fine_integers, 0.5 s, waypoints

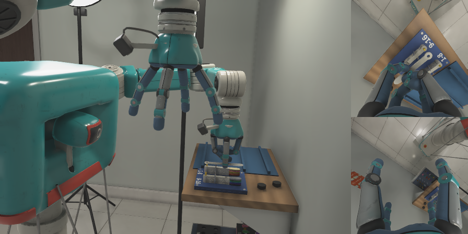R 405 -141 257, 0 0 -100, 0 100 0, 126, tips 0 -73 123, 72 0 123, 0 72 123, -72 0 123. L 458 174 67, 1 1 -100, -99 -14 -1, 0, tips 0 -12 107, 10 0 122, 0 16 78, -10 0 122. Base. Camera 546 -604 355, -28 94 -21, 96 29 3
40485,-14094,25707,-1,-31381,-1,12610,0,-7256,12321,7238,0,12328,0,7239,12327,-7237,0,12328,45807,17418,6738,-23601,20594,-24,0,0,-1158,10673,982,0,12201,0,1577,7824,-1027,0,12217,0,0,0

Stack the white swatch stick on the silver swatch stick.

40465,-14096,25719,-2,-31377,-3,12610,0,-7253,12323,7235,0,12329,0,7235,12329,-7235,0,12329,45649,17270,5518,-23641,20552,-45,0,0,-1413,10378,498,0,12001,0,1734,7983,-530,0,11959,1,1,1
